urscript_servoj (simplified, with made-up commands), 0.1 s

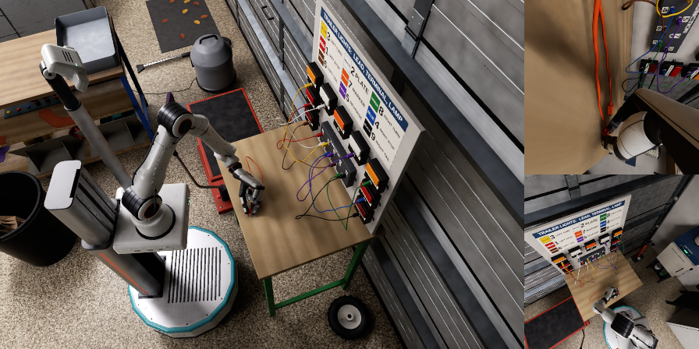R joints -44 39 122 -92 81 68, 455 76 18, -15 -82 -56, 98 -18 -1, 0, tips 22 52 176, 22 81 179, 10 64 89, -14 61 80, -31 59 72. Torso joints 578. Base. Camera 557 -707 1564, -2 53 -85, 100 -5 -5
servoj([-0.7767, 0.6728, 2.1355, -1.6097, 1.4190, 1.1910])
rq_move(255)
set_thumb([0.022, 0.052, 0.176])
set_index([0.022, 0.081, 0.179])
set_middle([0.010, 0.064, 0.089])
set_ring([-0.014, 0.061, 0.080])
set_little([-0.031, 0.059, 0.072])
set_torso([0.578])
set_base([0.000, 0.000, 0.0000])

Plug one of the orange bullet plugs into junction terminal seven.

set_thumb([0.023, 0.057, 0.175])
set_index([0.023, 0.076, 0.178])
set_middle([0.009, 0.064, 0.089])
set_ring([-0.014, 0.062, 0.079])
set_little([-0.030, 0.059, 0.072])
